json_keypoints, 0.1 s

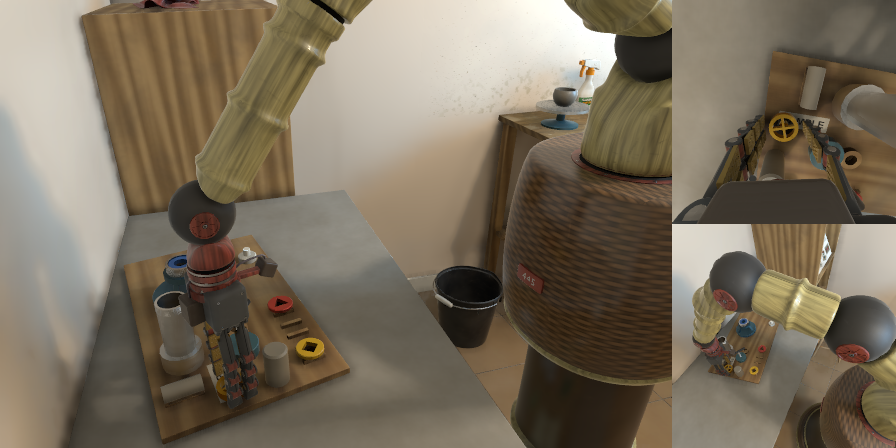R 718 -33 897, 0 0 -100, 32 -95 0, 61. Base. Camera 751 545 1441, -30 -84 -46, -94 35 -2
{"arm": {"points": [718.5, -33.3, 1017.2, 705.5, 5.2, 897.2, 731.1, -72.0, 897.2]}, "base": [0.0, 0.0, 0.000]}

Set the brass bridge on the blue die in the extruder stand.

{"arm": {"points": [718.1, -33.7, 1017.3, 707.8, -3.7, 897.3, 727.8, -63.8, 897.3]}}
